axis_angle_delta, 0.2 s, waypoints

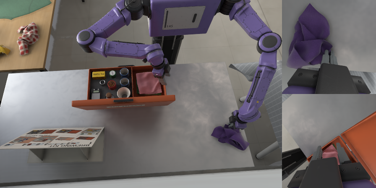R 381 -99 195, 17 35 -92, 90 -44 0, 48. L 619 280 14, 4 0 -100, -99 14 -4, 6. Base. Camera 862 -259 1111, -40 2 -92, 7 100 -1

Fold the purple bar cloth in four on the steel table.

right position: 0.1 0.0 0.0; rotation: -0.58 0.81 0.03 0.1
left position: 0.2 0.0 -0.4; rotation: -0.99 0.11 -0.02 0.3; gripper: 0.6
base: 0.0 0.0 0.0
